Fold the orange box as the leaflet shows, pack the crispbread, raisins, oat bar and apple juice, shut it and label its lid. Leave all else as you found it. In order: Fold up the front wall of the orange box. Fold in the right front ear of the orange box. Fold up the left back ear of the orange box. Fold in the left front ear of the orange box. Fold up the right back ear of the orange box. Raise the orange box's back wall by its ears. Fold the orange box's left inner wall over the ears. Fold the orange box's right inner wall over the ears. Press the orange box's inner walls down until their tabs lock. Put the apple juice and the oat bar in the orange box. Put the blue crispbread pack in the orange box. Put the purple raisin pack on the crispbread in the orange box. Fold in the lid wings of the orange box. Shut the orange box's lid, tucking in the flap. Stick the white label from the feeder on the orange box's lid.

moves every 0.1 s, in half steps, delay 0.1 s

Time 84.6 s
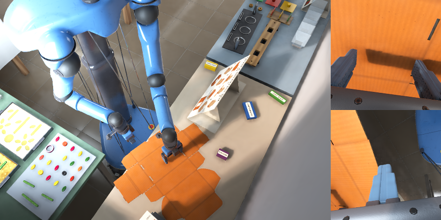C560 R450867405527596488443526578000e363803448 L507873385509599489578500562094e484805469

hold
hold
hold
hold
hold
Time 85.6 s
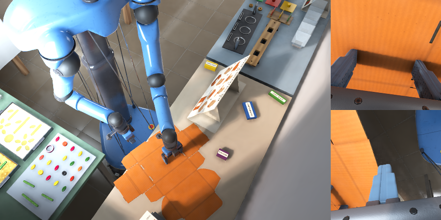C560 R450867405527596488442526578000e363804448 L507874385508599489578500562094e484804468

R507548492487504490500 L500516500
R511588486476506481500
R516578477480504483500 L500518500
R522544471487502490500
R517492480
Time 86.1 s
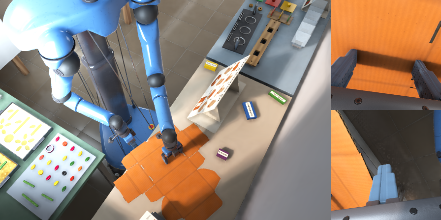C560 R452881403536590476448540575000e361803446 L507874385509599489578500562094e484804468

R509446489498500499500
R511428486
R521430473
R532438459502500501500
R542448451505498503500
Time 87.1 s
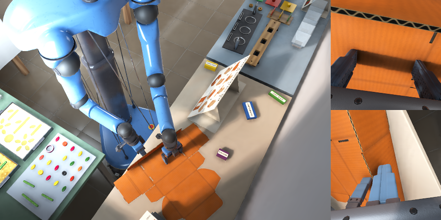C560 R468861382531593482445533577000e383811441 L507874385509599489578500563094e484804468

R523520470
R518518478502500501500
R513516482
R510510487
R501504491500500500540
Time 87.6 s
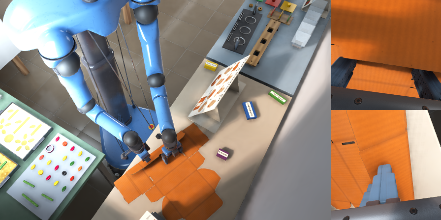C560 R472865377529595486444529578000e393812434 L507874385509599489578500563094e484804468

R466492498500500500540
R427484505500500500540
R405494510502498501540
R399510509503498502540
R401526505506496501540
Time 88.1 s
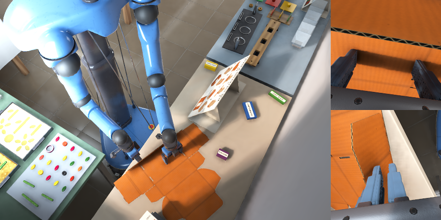C560 R456863379529595487443528577020e386811442 L507874385509599489578500563094e484804468

R411532500506494501540
R452520483504494500531
R496506467
R536494468
R563488477501500503464
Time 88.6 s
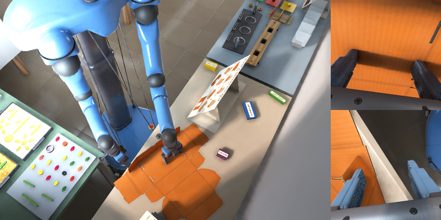C560 R443868375529595492440525576072e387809450 L507874385509599489578500563094e484804468

R577488497
R576492518
R563500538
R552506550
R535506542
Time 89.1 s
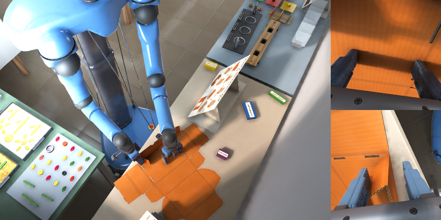C560 R460865378528596492440524576056e388811440 L507874385509599489578500563094e484804468

R519504526
R509504512
hold
hold
R502500497501500498464
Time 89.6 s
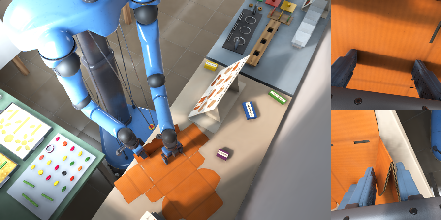C560 R465866385528596492440524576036e386811440 L507874385509599489578500563094e484804468

hold
hold
hold
hold
hold
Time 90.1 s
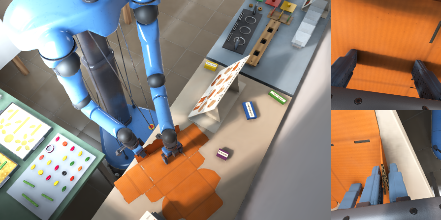C560 R465866385529595492440525576015e386811440 L507874385509599489578500563094e484804468

L499514502500500500460
L499496502500500500460
L499478502500500500460
L500476500
hold
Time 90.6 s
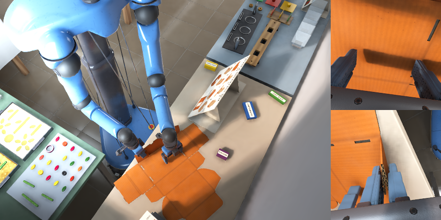C560 R465866385529595492440524576014e386811440 L507872385509599489578500563088e484805469

L500498500500500500460
L501500498500500500460
L501500498500500500460
L500500500500500500460
L500500500500500500460
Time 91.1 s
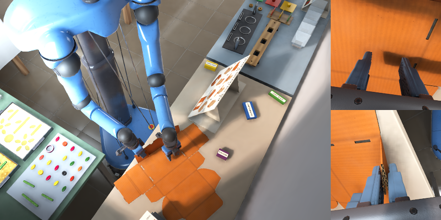C560 R465866385529595492440524576014e386811440 L507871385509599489578500563047e484805469

L500500500500500500467
hold
hold
hold
R489504487500490500500 L498496503498490503500
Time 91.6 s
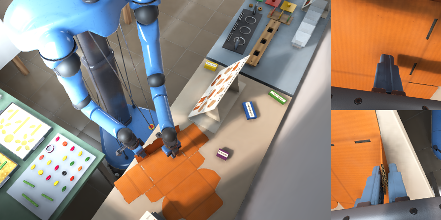C560 R465866385529595492440525576014e386811440 L507871385509599489578500563000e484805469

R476504474500480500500 L498490508496480507500
R469504467501476503500 L494488510495476509500
R466504463501474503500 L489490510495474509500
R466504460499474502500 L484490511493474508500
R463504461499474502500 L479488511493474508500
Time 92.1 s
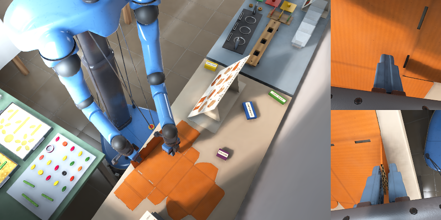C560 R459866378530595498427524564014e389811440 L505869387505599486566507575000e484806473

R462504463499476502500 L477488514493476508500
R464504467499478502500 L477488514491478506500
R466504468501480503500 L477490514491480506500
R469504470502482501500 L479488515491482506500
R475504476499486502500 L486488515491484506500
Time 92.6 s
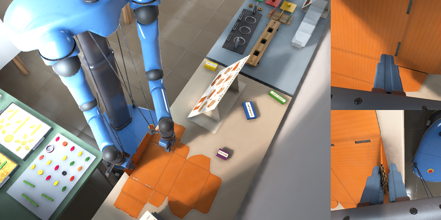C560 R450866369530595504415525546014e394812436 L499865391502598479546517587000e481809481

R479502480499488502500 L491490515491488506500
R486502489 L495494511495492504500
hold
hold
hold
R499500497504500500500 L534498525480500506500
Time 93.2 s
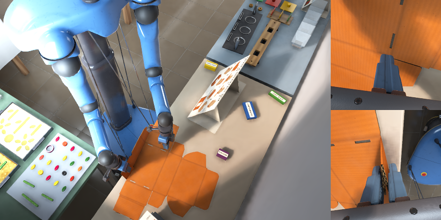C560 R445866364530595506411525538014e396812434 L497863394500597474537524590000e480811488

R500496496508500498500 L566496554461500514500
R499492497509500496500 L576494567456498515500
R499488497509500496500 L574492564455498512500
R499488497511500497500 L559500545463498510500
R498490496512500496500 L538512518475498506500
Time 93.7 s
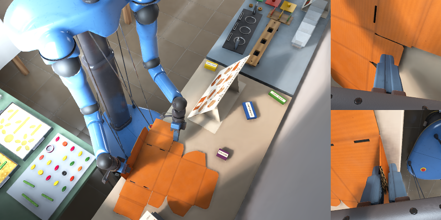C560 R445865364532594512412524540014e397812431 L512862407491583445532555577000e475812507

R498496496 L516524493489498503500
L500534477
L494536471500500500500
L495528474
R502500501 L496504484
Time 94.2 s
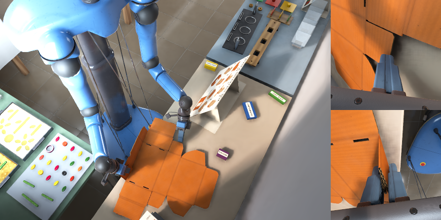C560 R445863363533593517412524541014e398812428 L517869406489576436529564571000e475812506

R501504503497500501500 L498478492
R501506503493500503500 L495468490503500499500
R501506505491500504500 L492470483505500499500
R501508505491498504500 L487476471508502498500
R501510503491498504500 L481484463515504498500
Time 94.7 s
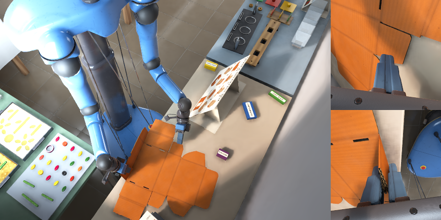C560 R445865364532594513412524540014e397812431 L515864401489577437529563572000e476812504

R502508501491500504500 L476488450524504496500
R502506501493500503500 L472494443530504493500
L469504439533502492500
R499504502499500502500 L469514439535502493500
L477526446533502492500
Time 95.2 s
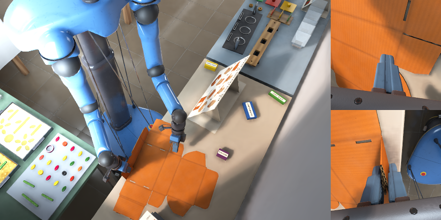C560 R445866364529595507411525538014e396812433 L508862387492590457534543584000e483810487

L484536457530500490500
L488538474525500490500
L493532484517500492500
L495522492510500495500
L498512499505500499540
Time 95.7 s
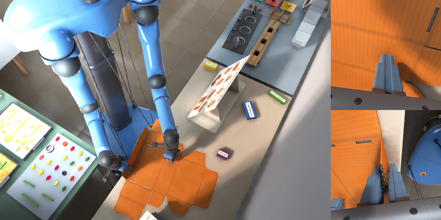C560 R445866364529595507411525538014e396812433 L504871377500598482537517591000e485803465

L500504500503500499540
L501500498500500500540
L500500500500500500540
L500500500500500500530
L500500500
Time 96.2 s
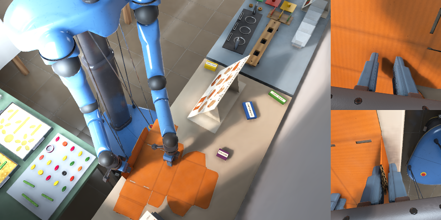C560 R445866364529595507411525538014e396812433 L504873377501599485537514592034e485801462

hold
hold
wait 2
L496492502499504497522
L485458510499528490500
R500504504 L472424523498554480500
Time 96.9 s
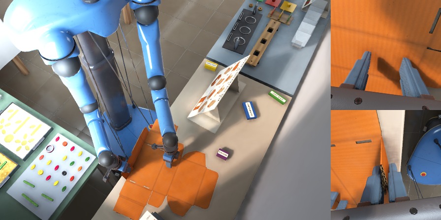C560 R445866364529595507411525538014e396812433 L503872377502599484539514591050e485802463

R502504515500508500500 L464422544498574476500
R507504530500514500500 L462438563500586477500
R511502544502520501500 L466452580499594478500
R514502550502522501500 L474460589499596478500
R517502553500524500500 L481472596501592479500
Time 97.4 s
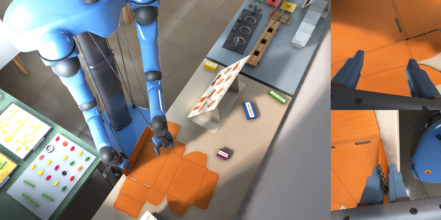C560 R446866369530595504415525547014e393812438 L494855390509597478590501543072e479809482

R518502555500526500500 L485484601501586482500
R517502553502526501500 L489496606502578485500
R518502548502524501500 L494506611504572486500
R516502543502520501500 L494510611501566487500
R514502534503516499500 L491508611501560487500
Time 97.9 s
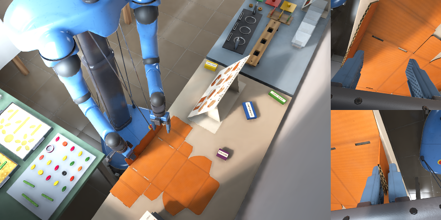C560 R451866383529596496429525565014e384810447 L491851419505596473593485466072e475812512

R508502521 L479508607501552487500
L470508596501542487500
R500502500500500500500 L479504558501526491500
L494502517
hold
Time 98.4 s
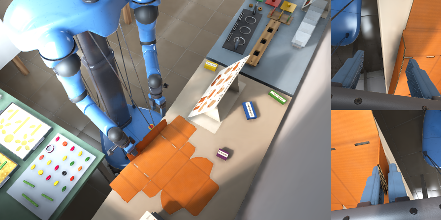C560 R453866388530595494434525571014e380809448 L485852445504596471567476430072e470805540

hold
hold
hold
R496502488500494500500 L505488454500472507460
R491502476500488500500 L511478408501446514460
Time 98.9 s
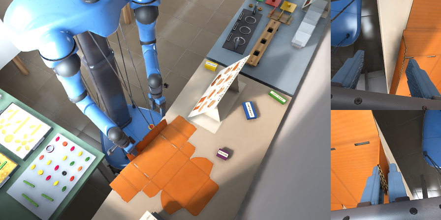C560 R453866388529595495434525571014e380809448 L485853445504596471567476430072e470805540

R489502465502486501500 L513474391500434516460
R487502459502484501500 L513476393500430516500
R487502457500480500500 L514482401499426521460
R487502457499478502500 L514488412499420525460
R485502456499480502500 L518500424498414527460
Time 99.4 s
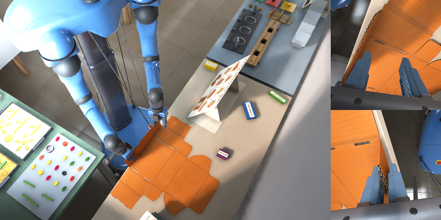C560 R450866379530595500424524560014e387810445 L489847418506596474598490483041e475812509

R487502457500480500500 L523510435496408530500
R488502458500480500500 L529514445495408532500
R491500462500482500500 L534516455492412533500
R493490465504486500500 L542518477485424533500
R494478471509488501500 L549520500479438531500
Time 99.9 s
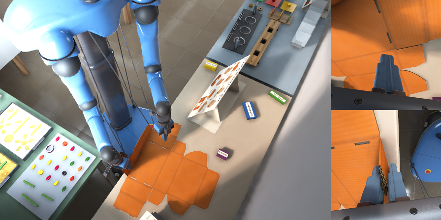C560 R447866368529595505413524544014e395812436 L496849401500596473576518562000e479811492

R497470482512492500500 L561520527472456530500
R501470491512498500500 L571520545466472529500
R502470497512502500500 L574520555463478527500
R501472498512502500500 L568520553464480525500
R501484498 L541512532477488514500
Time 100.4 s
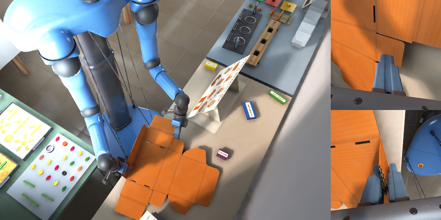C560 R446859363529594516411520541014e399812427 L514855408487583446537555575000e475812505

hold
L500500500
hold
hold
hold
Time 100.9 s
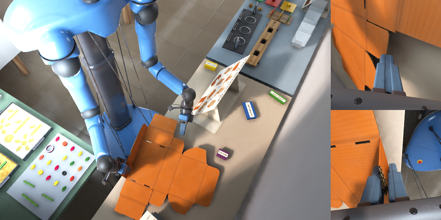C560 R446857362529594519411519542014e400812425 L519857412485576437529564571000e473812508

R499498502
R498500503 L499500502
R499500502
hold
hold
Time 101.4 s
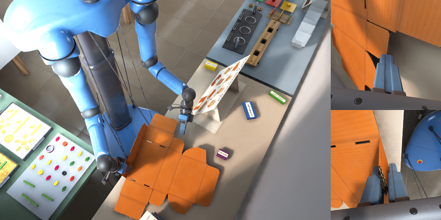C560 R446857363529594519411519542014e399812425 L519857412485576437529564571000e473812508

hold
L487534499499502502500
L474564496501504503500
L477558488
L487538478
L494530475
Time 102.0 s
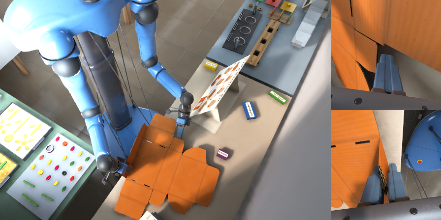C560 R446857363529594519411519542014e400812425 L515867411483576438530564571000e473812508

L494524475
L496496484
L501464491
L500446488503500499500
R499500502 L496444479504500498500
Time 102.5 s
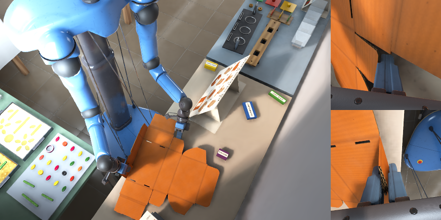C560 R446857363529594519411519542014e400812425 L514868406483576438530564571000e475812505

R499508502497498501500 L491454469509500496500
R500518504493498500500 L484472460515500495500
R500526504488498500500 L480494453521500492500
R500530504486498501500 L476512450527502491500
R499532506486500501500 L474524447532502489500
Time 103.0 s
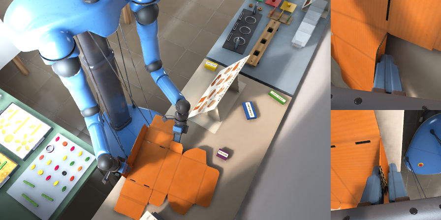C560 R446860363529594516411520541014e398812428 L511858398487583445532556577000e480812498

R499528506488500500500 L474534447533500487500
R500516504494498499500 L476538448531500488500
L481538454528500489500
R500502500500500500500 L487534467524500491500
L493530481519500493500
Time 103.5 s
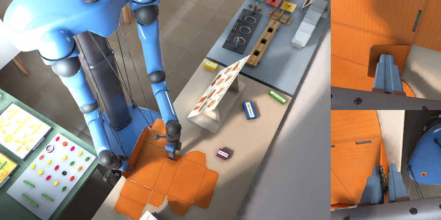C560 R446866364529595507411524538014e396812433 L505867383496596472537527589000e484807474

L497522493510500495500
L499512497505500499500
hold
L500502500
hold
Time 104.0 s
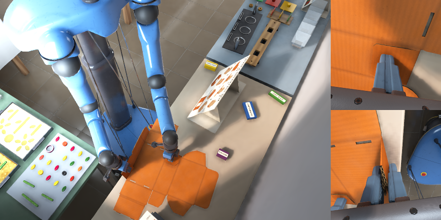C560 R446866364529595507411525538014e396812433 L503873380501599485538514592000e485803465

hold
L485460505498526487540
R501502503 L469420512497554477540
R503502511500506500500 L461420533498574476540
R504502524500512500500 L459438557500586477540
R508502533500516500500 L462450575500592477540
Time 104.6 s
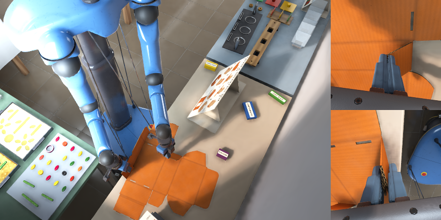C560 R446866365529595506412525540014e396812434 L498860383508598482568508573008e481806473

R511502540502520501500 L467458585501592479540
R513500543502522501500 L472470593501588482535
R515500544502522501500 L477484596501584482500
R513500543502522501500 L483496602502576485500
R513500543501522498500 L487504607502570485500
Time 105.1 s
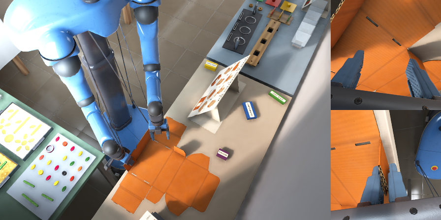C560 R449866375529596500421524556014e390811443 L489851406509596474599490497072e476812499

R515500542501520498500 L493506608501566487500
R516500540500520500500 L496508610501564487500
R515500533500518500500 L498508611501560487500
R510500525503512499500 L496508603501554487500
R505500515503506499500 L496504561501532491500
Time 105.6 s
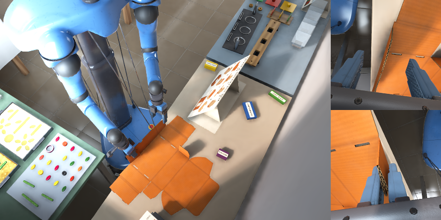C560 R452866386529596494433525570014e381809448 L487852434504596471580479444072e471808531

R501500505500502500500 L500500519
L500500500
hold
R501500498
hold
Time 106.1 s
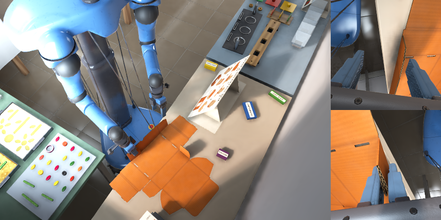C560 R453866388529596494436524573014e380809448 L486853444504596471566476429072e469805540

L496526500500498500500
L488570497500492500500
L493582489500488500500
L509560477500490500500
L525526463
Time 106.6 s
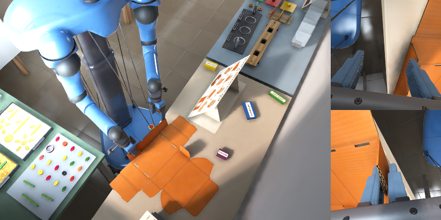C560 R453866388529596493436524573014e380809448 L485865443505596471570476433072e471805539

L532500447500498500500
L524496433
L508496421
L488498423503500502464
R501502498500500500500 L466496433
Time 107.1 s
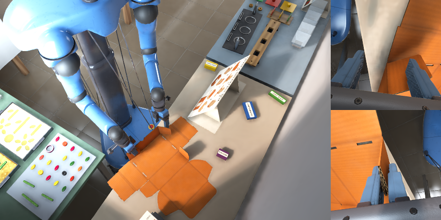C560 R453866388529596494436524573014e380809448 L490866429507595471572475435072e472810524

L450498448
L443502459
L454502472
L478502489
hold
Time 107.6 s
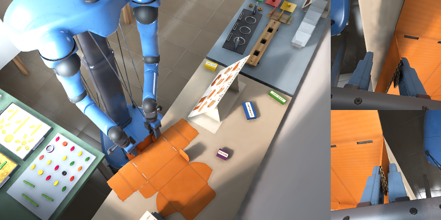C560 R453866388529595493436525573014e380809448 L479866415506596472572476435036e476812511

L499500502
L500500500500502500464
hold
hold
hold
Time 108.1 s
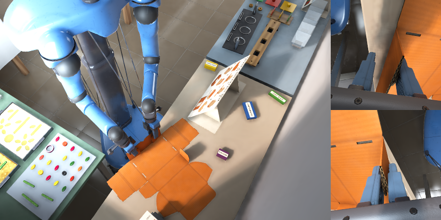C560 R453866388529595493436525573014e380809448 L478866415506596472571476434036e476812511

hold
L498504503500500500500
hold
hold
R503500499502502501526
hold
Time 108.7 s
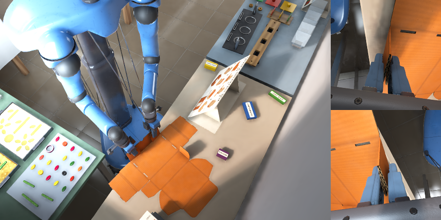C560 R453866388529595494436525572014e379809449 L478866415506595471572475435014e476812512

hold
hold
hold
hold
R496474502
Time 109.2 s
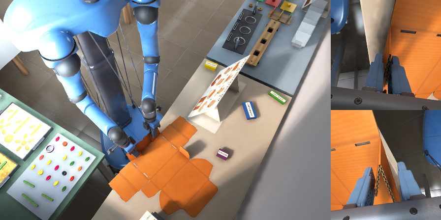C560 R454866388529596494436524573040e380809448 L478866415507595470572475435014e476812512

R491430506
R489416491507510500460
R494436459522530499500
R502460431533548499500
R507478411543560498500
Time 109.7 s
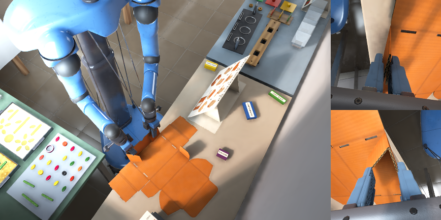C560 R452851385529596498444519581040e384810446 L478866415506595470571475435014e476812512

R511488401548566499500
R512490400547566500500
R515494402546564502500 L500504500
R519502399547564503500
R521508400549562504500 L499498497501500503500
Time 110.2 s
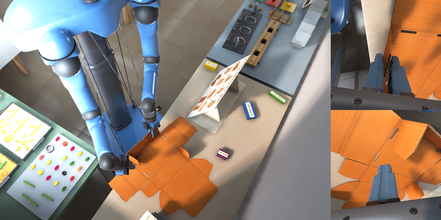C560 R455848359535591520501478598000e403811419 L478866415506595471572475435014e476812512

R520514405548558506500 L501486498499500506500
R519522415541548506500 L502474497495500511500
R515530432533536504500 L501472498495500511500
R513536445527526502500 L501472498495500511500
R510542452522520502500 L503472499494500510500
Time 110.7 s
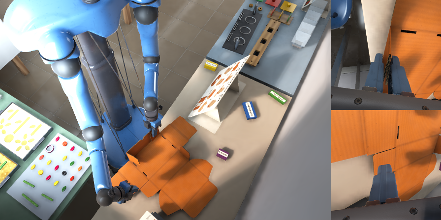C560 R460853334546581537545443568000e410801389 L478861414500595469573479435014e476812512

R508534467515514502500 L503478499495500509500
R503516488506506501500 L500490500
hold
hold
hold
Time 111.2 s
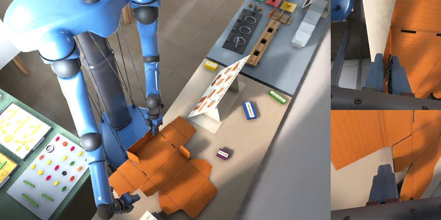C560 R462859327549576542553435555000e412793377 L479857414495594467574481436014e475812513

L500498500499500502500
R510518511
R526548527
R533560534
R532552529
